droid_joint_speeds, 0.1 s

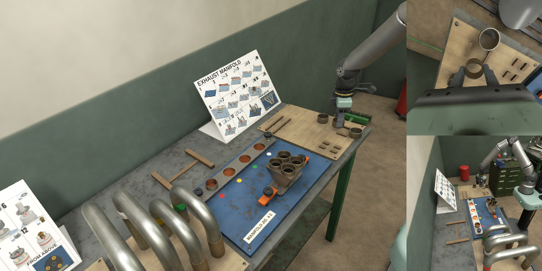R joints 44 35 17 108 -16 39 -48, 468 -249 40, 0 0 -100, -51 86 0, 44. Torso joints 535. Base. Camera 133 662 675, 67 -47 -58, -66 -74 -16

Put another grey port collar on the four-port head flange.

[-0.16, -0.06, 0.01, 0.04, 0.02, 0.01, 0.15, 0.69, 0.000, 0.000, 0.000, 0.00]
